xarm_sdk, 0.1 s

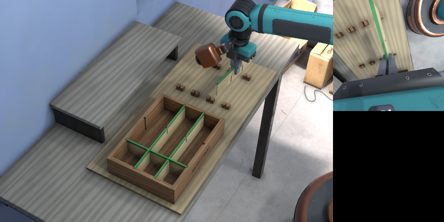R 585 -178 138, 0 0 -100, -88 48 0, 3. Camera 590 1239 1374, 11 -69 -72, -99 -16 0
arm.set_servo_cartesian([584.9, -177.6, 137.7, -180.0, -0.1, -118.7])
arm.set_gripper_position(25)

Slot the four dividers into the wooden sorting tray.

arm.set_servo_cartesian([630.2, -113.3, 150.9, -180.0, -0.2, -139.6])
arm.set_gripper_position(3)
